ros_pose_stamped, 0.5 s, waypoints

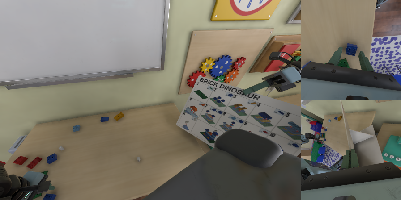R 288 -553 320, 43 59 -68, 32 -81 -49, 3. L 409 293 34, -1 0 -100, -84 54 1, 51. Base. Camera 179 -40 563, 67 -36 -65, -47 -88 0
right_pose: {position: {x: 0.2885, y: -0.5531, z: 0.3200}, orientation: {x: -0.913, y: -0.090, z: -0.265, w: 0.297}}
right_gripper: {position: 0.0027}
left_pose: {position: {x: 0.4095, y: 0.2932, z: 0.0336}, orientation: {x: 0.480, y: -0.877, z: -0.001, w: 0.006}}
left_gripper: {position: 0.0515}
base: {forward: 0.0000, left: 0.0000, turn_left: 0.000}

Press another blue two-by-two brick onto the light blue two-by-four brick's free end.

right_pose: {position: {x: 0.2881, y: -0.5534, z: 0.3205}, orientation: {x: -0.912, y: -0.090, z: -0.264, w: 0.300}}
right_gripper: {position: 0.0000}
left_pose: {position: {x: 0.4092, y: 0.2935, z: 0.0213}, orientation: {x: 0.481, y: -0.877, z: -0.001, w: 0.005}}
left_gripper: {position: 0.0115}
base: {forward: 0.0002, left: 0.0002, turn_left: 0.000}
